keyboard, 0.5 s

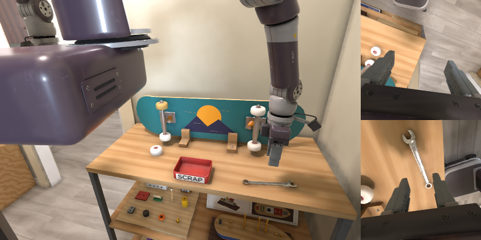R 271 384 519, -3 100 -1, -30 -1 -96, 44. L -396 145 619, 0 100 0, -99 0 13, 94. Base. Camera 495, -3 41 91, 100 6 0

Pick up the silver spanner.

R> d25 f32 s2 q8 x3
